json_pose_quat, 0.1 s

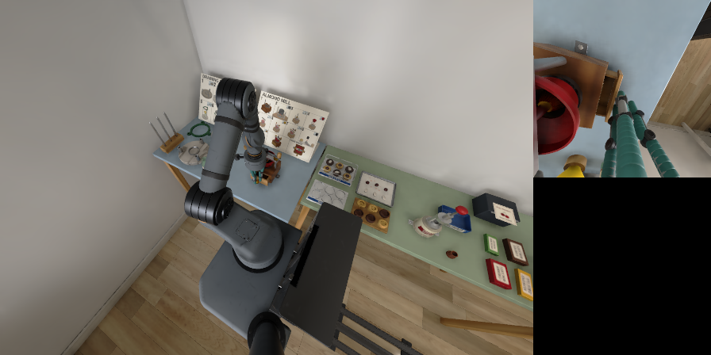R 271 -330 60, 0 1 -100, -86 50 0, 21. Camera -26 106 847, 27 -49 -83, -88 -48 0
{"arm": {"position": [0.271, -0.330, 0.060], "rotation": [0.001, -0.499, 0.867, 0.003], "gripper": 0.021}}

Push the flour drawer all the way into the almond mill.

{"arm": {"position": [0.271, -0.342, 0.060], "rotation": [0.002, -0.500, 0.866, 0.002]}}
